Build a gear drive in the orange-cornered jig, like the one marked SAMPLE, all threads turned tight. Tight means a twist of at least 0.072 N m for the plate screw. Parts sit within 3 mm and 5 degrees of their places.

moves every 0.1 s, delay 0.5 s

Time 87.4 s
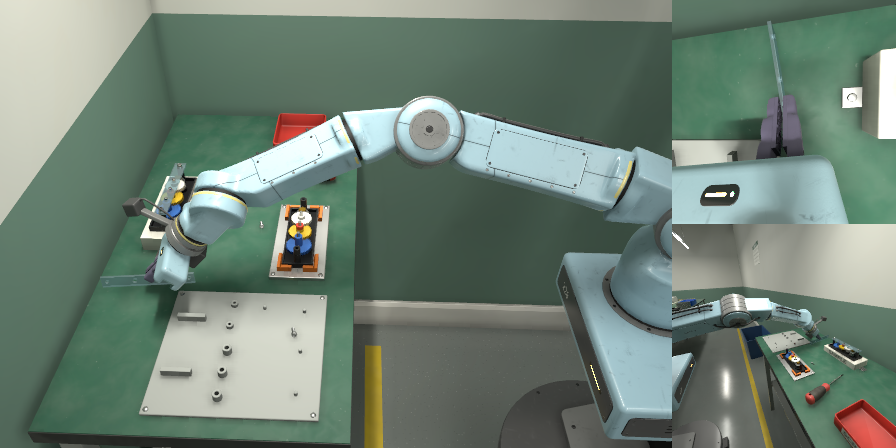C540 R423678427432574497494499600003e535618439

R535497521509536497500
R540497522510540495500e502491464
R543497522510541493500e498503472
R540501519508538492500
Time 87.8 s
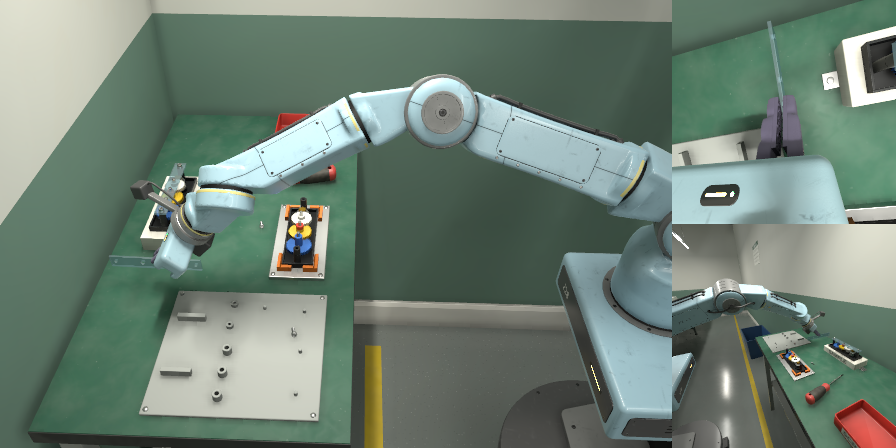C540 R428672429434574512511494599003e537607434

R533508513506532493500
R524515508504522495500
R512522504502511497500
R504521501500504499500
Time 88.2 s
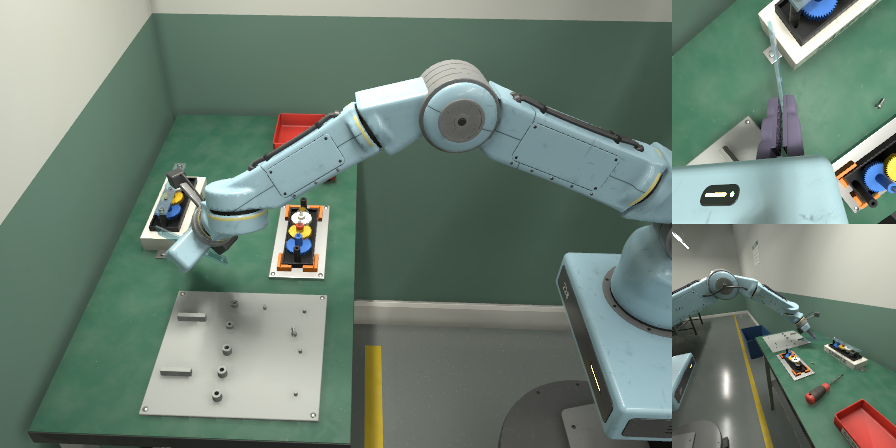C540 R442670438453573550557482580003e539598418

R501516500
R501509500
R500504500
hold
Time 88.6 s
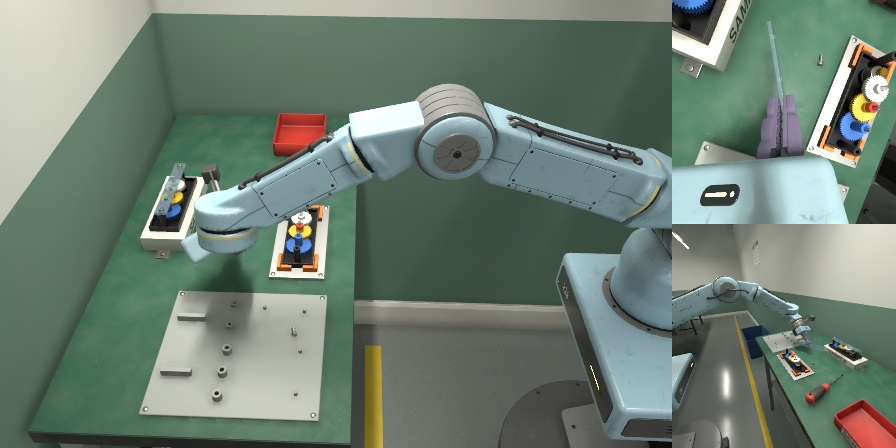C540 R457674444489570571585470543003e536605411

hold
R500501499
R500503499
R499504499
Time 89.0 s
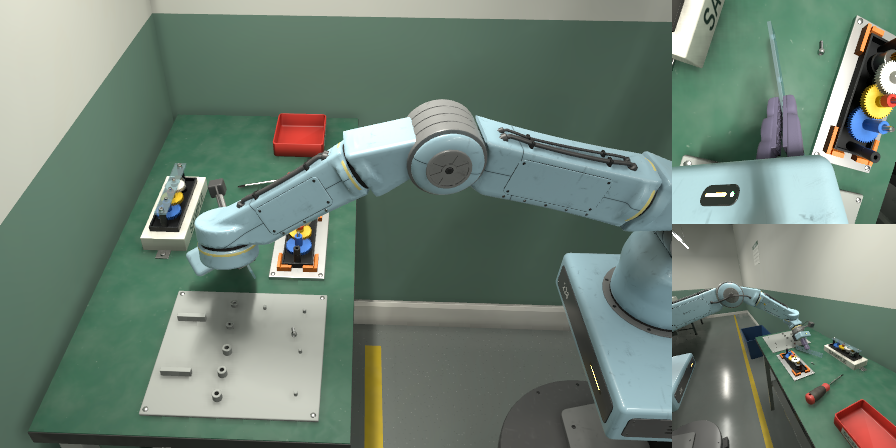C540 R458680445491570571586470541003e535608411

R499504499
hold
R500501500500500499519
hold
hold
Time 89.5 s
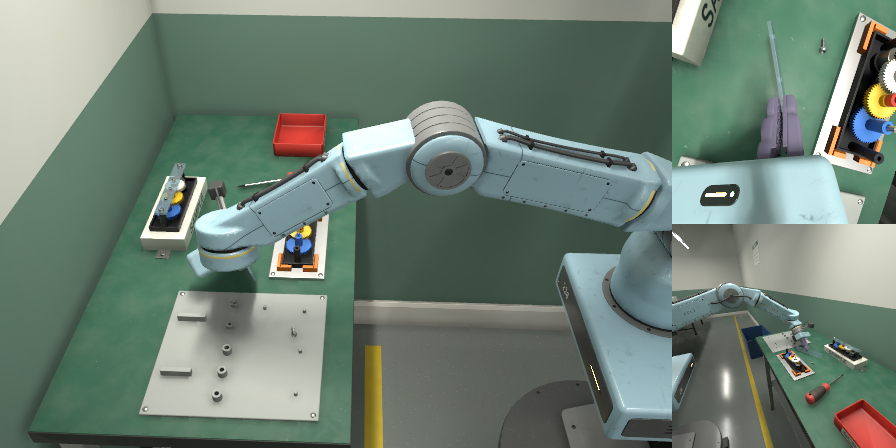C540 R458681444491570571586470541003e535609411

hold
hold
hold
hold
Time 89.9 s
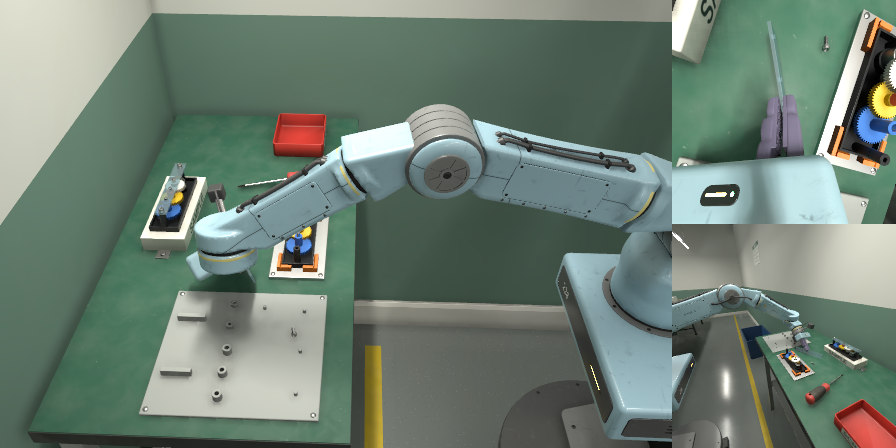C540 R457681444491570571586469541005e535610411

R501497500497500500500
R501495500491501499500
R501494501480504498500
R502495501469506498506
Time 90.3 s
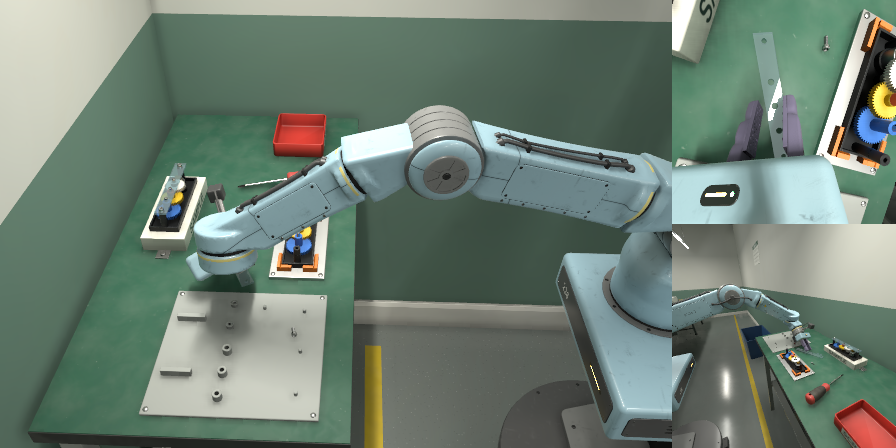C540 R457682444492570571586469541025e535610411

R502495500462507498500
R501496499460507499500
R500497500468505500500
R501496500478503500500
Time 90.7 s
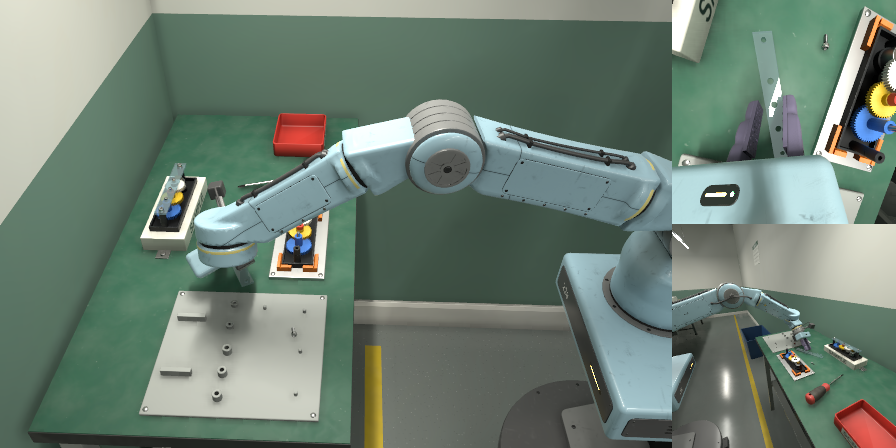C540 R458680444493577563586472543025e535607417

R500498498489502500500
R500500500
hold
hold
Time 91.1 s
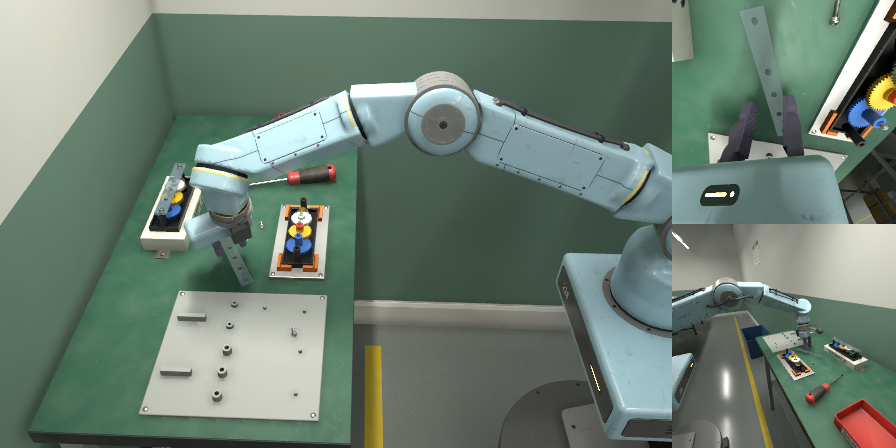C540 R458679444499598521589491544031e537607432

R500505502
R499510503
R499516503
R498518502
